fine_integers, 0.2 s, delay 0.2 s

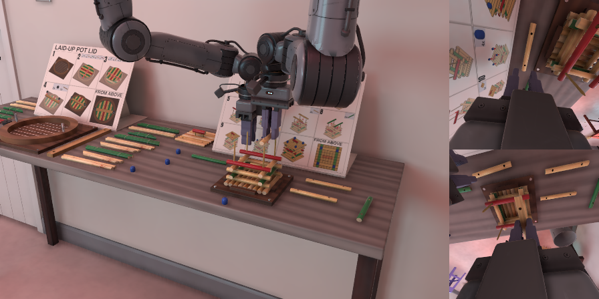R 289 -62 155, 0 0 -100, 1 -100 0, 12. L 404 48 82, 0 0 -100, -100 -8 0, 24. Base. Camera -629 -400 501, 83 42 -38, 46 -89 1
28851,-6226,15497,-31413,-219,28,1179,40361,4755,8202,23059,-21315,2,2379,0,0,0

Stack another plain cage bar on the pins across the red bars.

28738,-6226,14743,-31412,-97,40,0,40333,4738,8199,23053,-21317,1,2379,-3,2,-2
